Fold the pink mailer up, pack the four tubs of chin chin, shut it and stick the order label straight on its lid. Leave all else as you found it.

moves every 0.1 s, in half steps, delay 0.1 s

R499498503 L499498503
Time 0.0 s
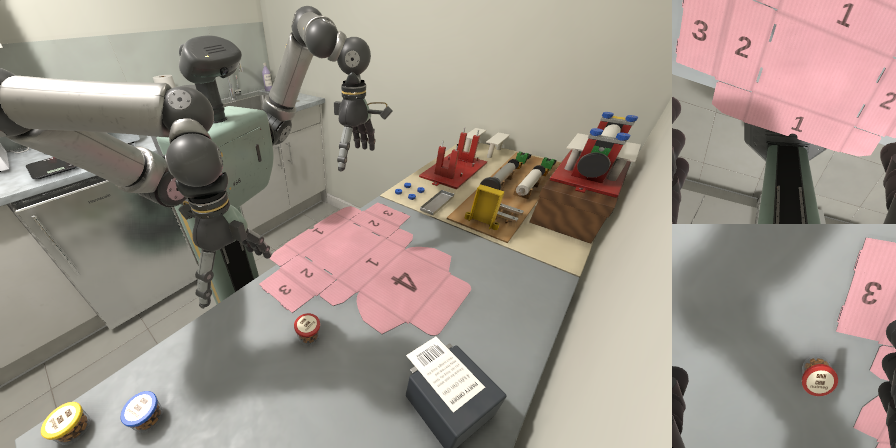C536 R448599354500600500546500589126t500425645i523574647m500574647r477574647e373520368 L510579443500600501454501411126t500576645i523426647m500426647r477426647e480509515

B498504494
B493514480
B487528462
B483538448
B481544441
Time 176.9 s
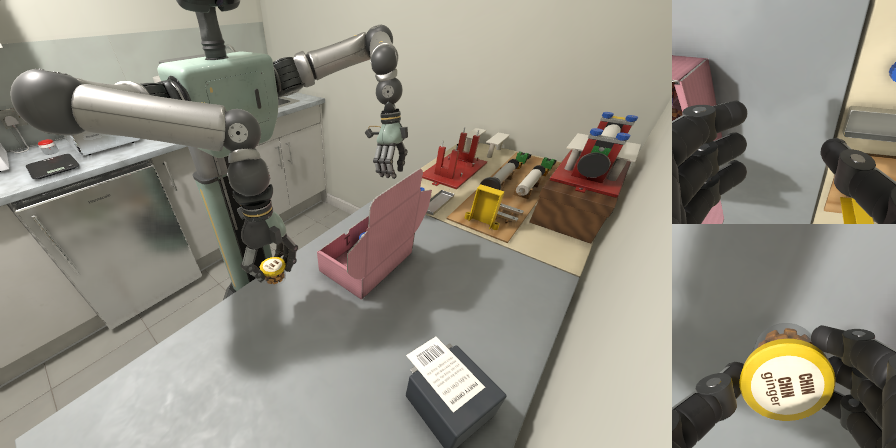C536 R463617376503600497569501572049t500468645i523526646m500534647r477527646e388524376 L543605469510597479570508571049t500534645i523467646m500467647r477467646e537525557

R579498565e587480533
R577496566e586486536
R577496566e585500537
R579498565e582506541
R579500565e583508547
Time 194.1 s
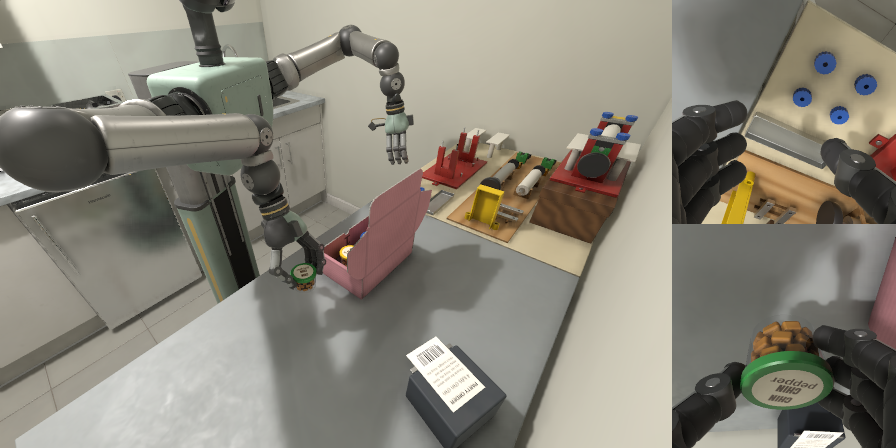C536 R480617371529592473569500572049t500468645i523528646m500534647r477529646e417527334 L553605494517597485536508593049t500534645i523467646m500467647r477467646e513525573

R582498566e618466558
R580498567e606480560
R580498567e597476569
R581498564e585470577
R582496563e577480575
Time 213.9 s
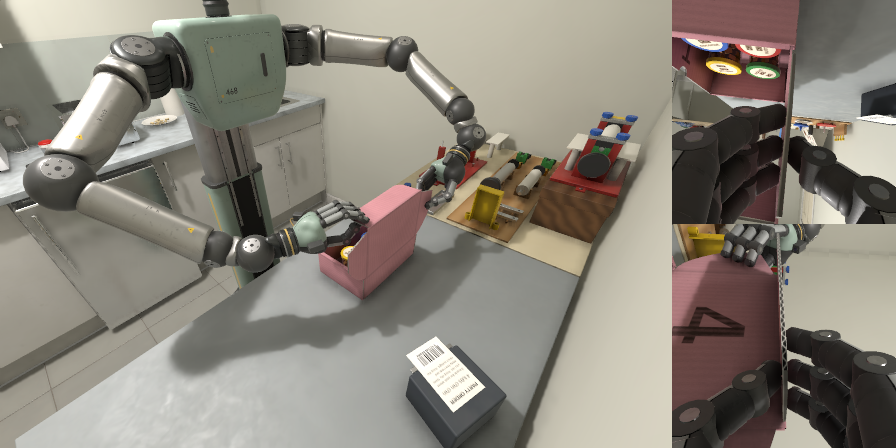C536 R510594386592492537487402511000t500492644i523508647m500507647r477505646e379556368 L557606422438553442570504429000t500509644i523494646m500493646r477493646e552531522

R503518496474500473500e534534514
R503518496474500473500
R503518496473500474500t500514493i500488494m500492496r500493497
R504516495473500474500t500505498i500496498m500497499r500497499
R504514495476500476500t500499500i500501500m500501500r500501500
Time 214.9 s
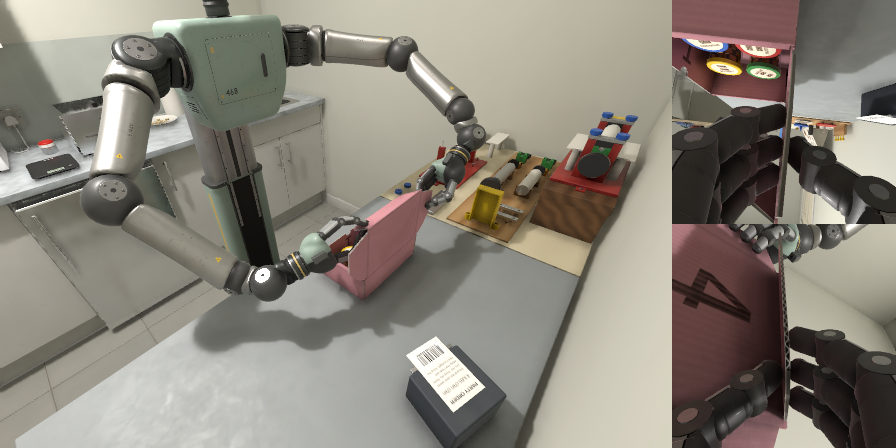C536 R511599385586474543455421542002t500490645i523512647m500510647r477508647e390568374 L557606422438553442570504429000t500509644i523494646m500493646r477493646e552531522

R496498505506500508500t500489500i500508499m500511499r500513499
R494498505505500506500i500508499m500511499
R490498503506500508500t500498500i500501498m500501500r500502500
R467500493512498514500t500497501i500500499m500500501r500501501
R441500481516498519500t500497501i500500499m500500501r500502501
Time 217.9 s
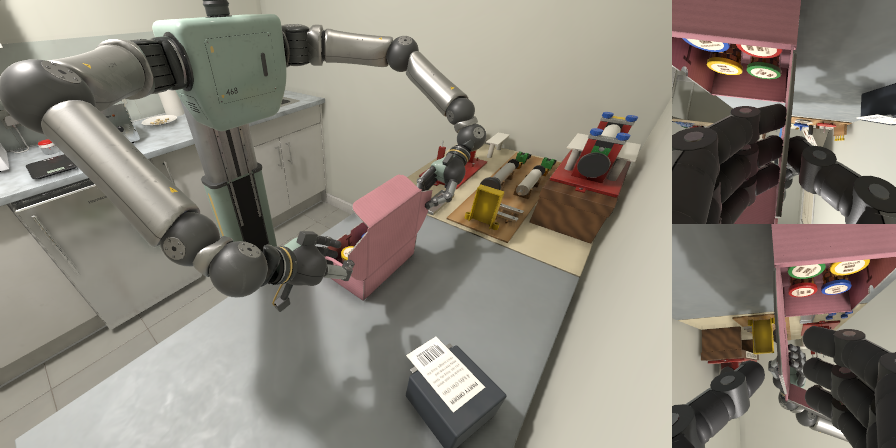C536 R499600361559553561428500569025t500478645i523521646m500521647r477521647e399519363 L557606422438553442570504429000t500508644i523494646m500493646r477493646e552531522

hold
R509508513t500503500i500498501m500497500r500497500
R521518523t500503499i500499500m500498499r500499500
R526522527t500508497i500497499m500495498r500496499e516532501
R525520526499502498500t500501500i500498500m500499500r500498500
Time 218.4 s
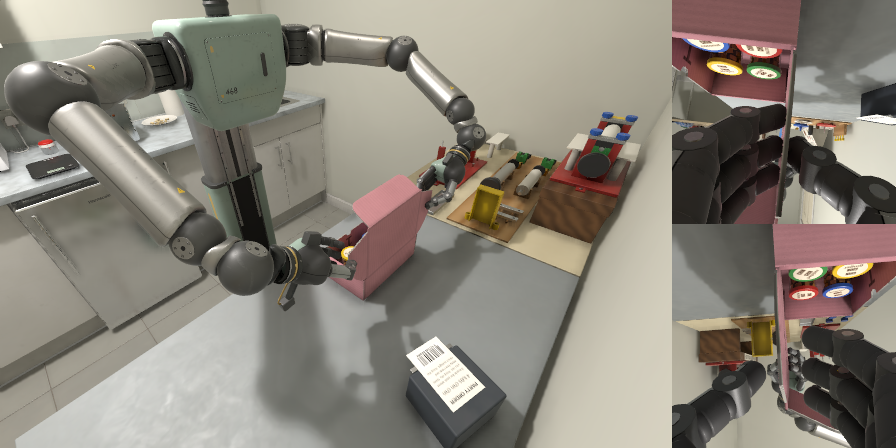C536 R502602363558553561427500569022t500479645i523521647m500519647r477520647e401520363 L557606422438553442570504429000t500508644i523494646m500493646r477493646e552531522

R522520525t500503499i500498500m500499500
R522518525t500498501i500500501m500501501e519524506
R513510516i500499500e511522503
Re505512502
hold
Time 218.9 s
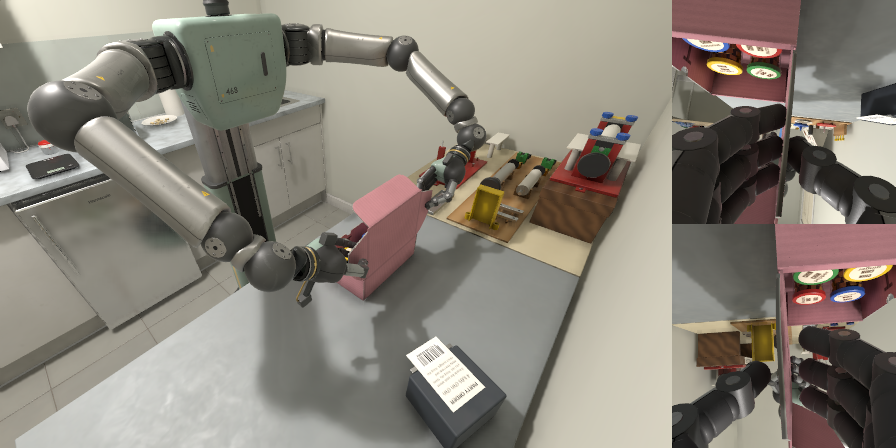C536 R508608369559553561428501569019t500481644i523519647m500518647r477518647e403526363 L558606422438553442570504429000t500508644i523494646m500493646r477493646e552531522

Rt500501500i500498500m500498500r500498500
Rt500504500i500495500m500495500r500495500
Rm500495500
Rt500504500i500495500m500495500r500495500
Rt500504500i500495500m500495500r500495500
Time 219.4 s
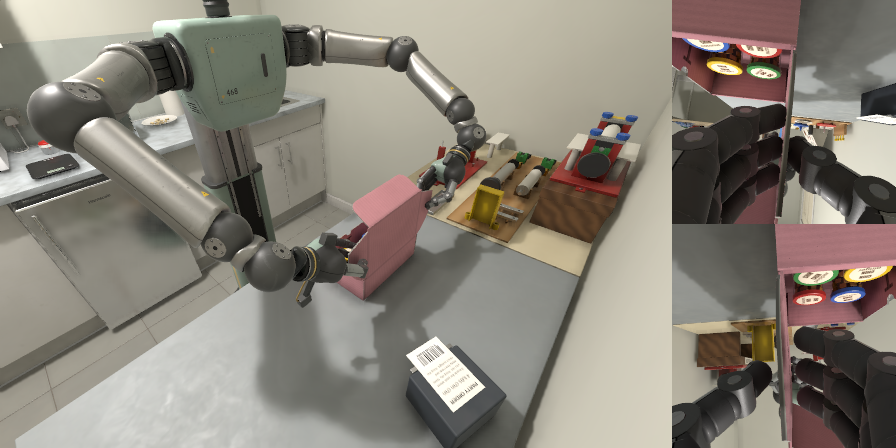C536 R508607369559553561428501570014t500483645i523515647m500515647r477514647e403526363 L557606422438553442570504429000t500508644i523494646m500493646r477493646e552531523

Rt500504500i500495500m500495500r500495500
Rt500504500i500495500m500494500r500495500
Rt500504500i500495500m500494500r500495500
Rt500504500i500495500m500495500r500495500
Rt500502501m500499500
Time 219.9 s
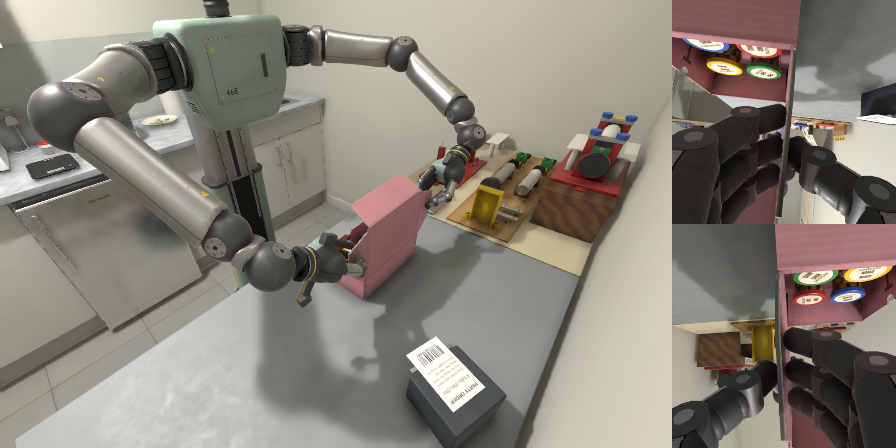C536 R508607369559553561428501569002t500488645i523508647m500508647r477508647e403526363 L557606422438553442570504429000t500509644i523494646m500493646r477493646e552531523

Rt500505498i500498499m500497498r500497499 Lt500483491i500510495r500510495
Rt500511495i500496497m500494497r500495497
Rt500515492i500494496m500492496r500493496
hold
Rt500514493i500492497m500491496r500492496
hold
Rr500492497
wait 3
R492498506502516499500 L492500506499484498500t500484492i500509496m500510496r500509497
R489498513502530499500 L485500510498468496500t500485493m500509496r500508497
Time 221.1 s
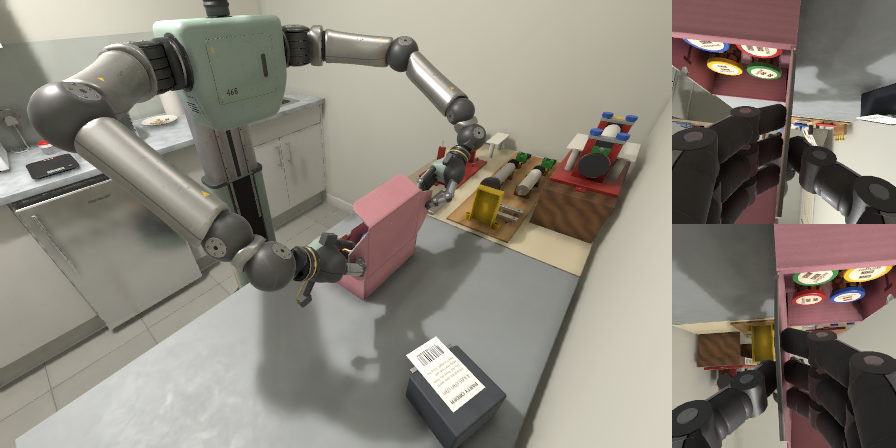C536 R508608369559553561428501569000t500490644i523506646m500506647r477506647e403526363 L558606422438553442570504429000t500509644i523494646m500493646r477493646e552531523

R484498517502536499500e437506492 L479500516496464497500t500486493i500508496
R485498519503536501500e441514495 L480500513496464497500t500487493
R489498517503536501500i500494498r500491496 L481500507498462501500t500487494i500507497r500507497
R492498515504536500500 L480500506499462503500m500508497
R494498519504536500500 L479502507500464504500t500487494i500505498m500507497
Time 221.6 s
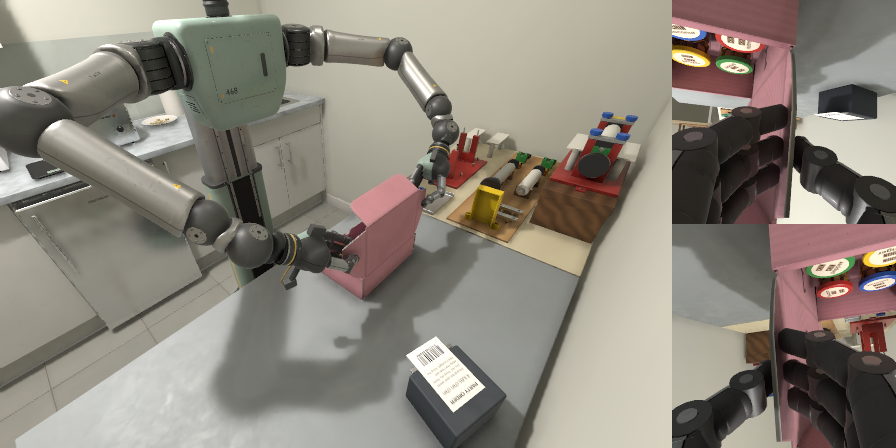C536 R505607372575552540453499589000t500490645i523505646m500506646r477507647e386527362 L554606424460552424589502455000t500509644i523495646m500494646r477493646e552534544

R496498522504534500500 L476502506498464505500
R496500522505534497500i500497498m500493497 L475502504498464505500
R499500523505536497500 L476502501498464505500
R501500524505536497500 L477502499498464505500e496510509
R501500524505534497500 L476504497497466504500
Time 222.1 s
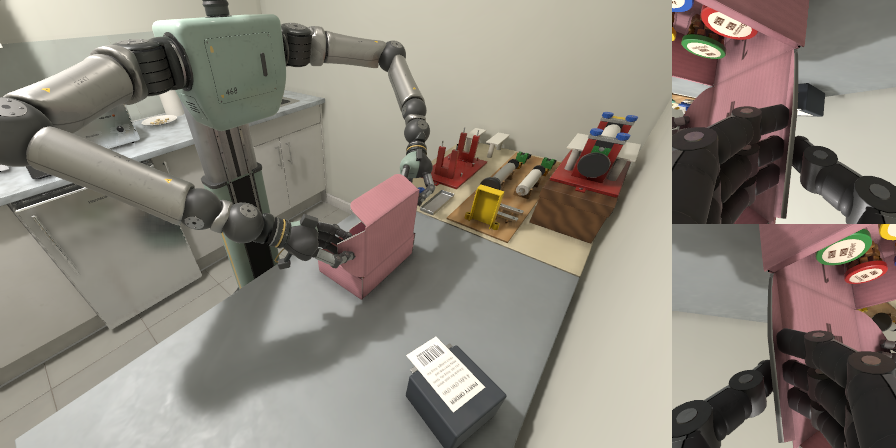C536 R504607375585550515486495599000t500490645i523504646m500505646r477507647e377531362 L550606425487550414599506488000t500509644i523495645m500494646r477493646e549537556

R503500523506534495500 L475504495496466505500
R505500522506534495500e519522501 L474504493497464506500
R507500521506534495500e525520500 L476504492496464505500
R508500520504534495500 L478504489496466505500
R508500520504534495500 L478502489494466505500
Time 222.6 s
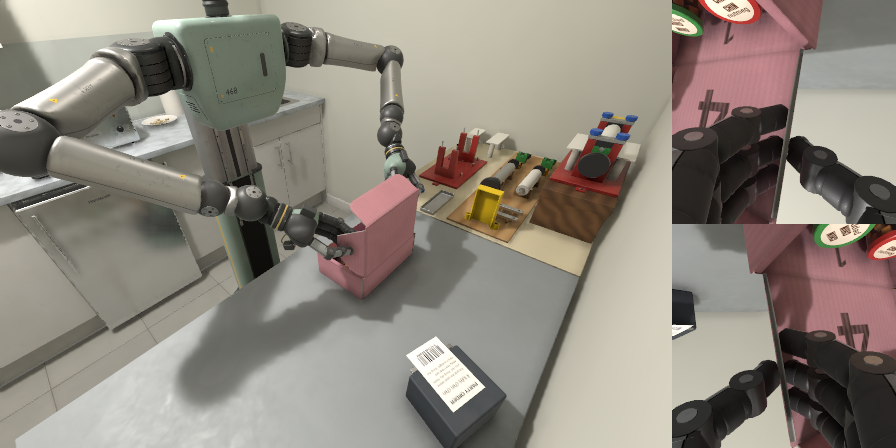C536 R504608380587547488519490598000t500490644i523505646m500505646r477506647e378536363 L545606425514547413597511522000t500509644i523495646m500494646r477493646e548541557

R510500520505536493500 L478502489493464504500
R511500521505536493500 L480502488493464504500
R511500521503534492500 L479502486492466502500
R509502522499530489500e566542515 L478504489490470498500e491548444
R503506523495524487500e573550523 L478508496488474495500
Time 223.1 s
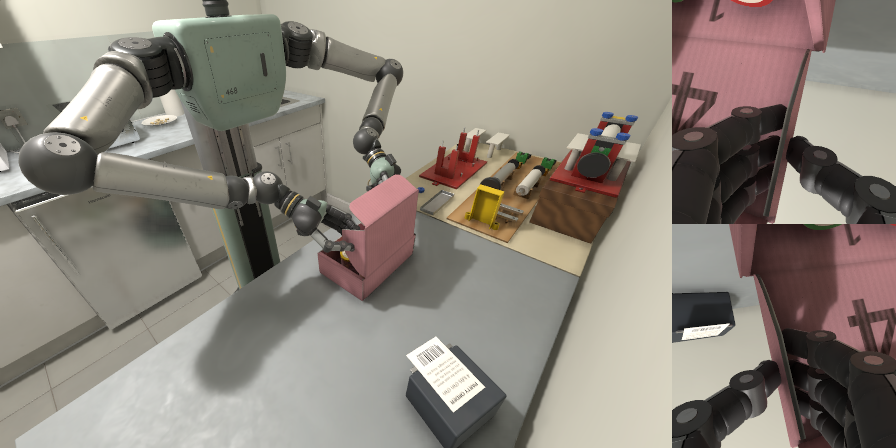C536 R506608383581544462549485586000t500490644i523505646m500506647r477506647e388546365 L542607422541544420584517551000t500509644i523495646m500494646r477492647e547551549

R492516524491514482500e566560531 L476518506484486490500
R480526526484502479500e548568536 L473526517480498483500
R474534525479494477500e520576539 L474534525479504477500
R473542521476490476500e492582540 L475542526478510475500
R475538517478490480500i500493498m500491497r500490496e482566534 L480540522482510478500e469550505
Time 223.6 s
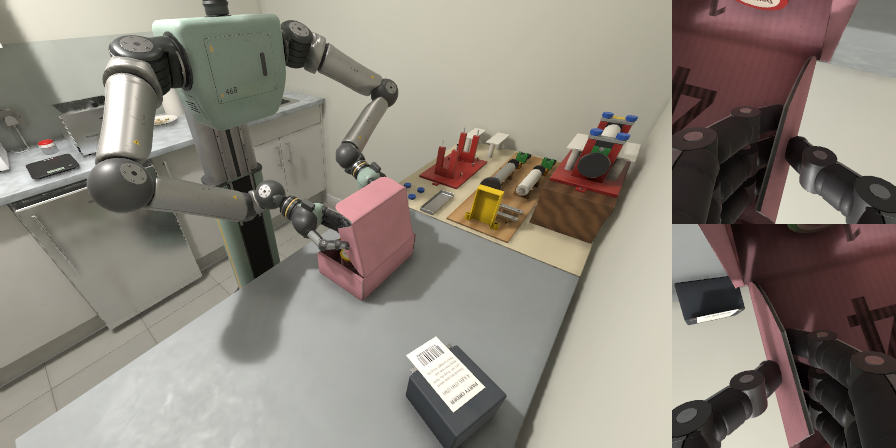C536 R502612389583527450555484582000t500491644i523506646m500506647r477506647e400562372 L537610425553525419580517558000t500509644i523494646m500493647r477492646e542566539

R488522511 L488526511491506487500
R500508504 Lt500489495r500509496
R504502503499498498500
hold
hold
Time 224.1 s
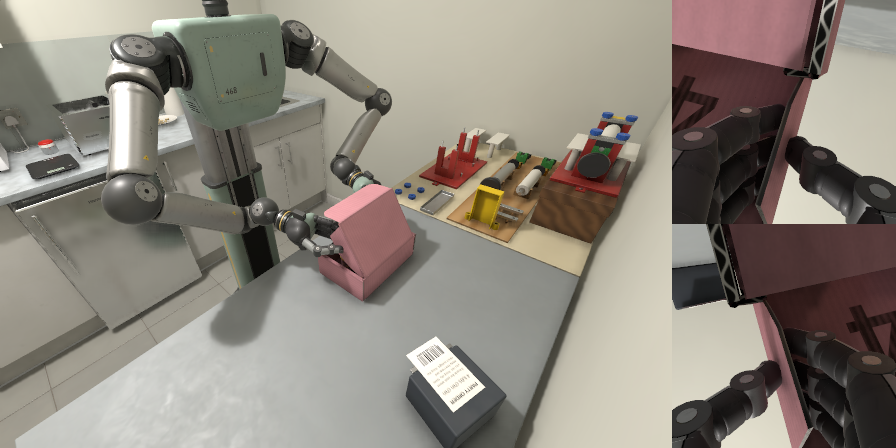C536 R499617391586514452550487586000t500491644i523506647m500506647r477506647e398570377 L534615428551513415584514553000t500509644i523494646m500493647r477492646e538572540

Rt500507497i500496498m500495498r500494497
R499500503500500500500t500501500i500499500m500499500r500499500e490508503
Rt500499500i500501500m500501500r500501500e484512504
hold
R501498502t500500499i500502500m500501500r500501500e488506504
